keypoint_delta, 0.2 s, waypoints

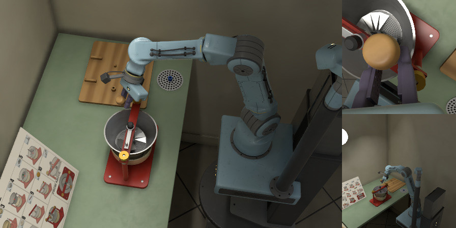R -104 1238 862, -31 88 -35, -57 12 81, 19. Base. Camera 1473, 4 84 55, 100 -4 0

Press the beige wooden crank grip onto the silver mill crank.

R501507469482486491499481456
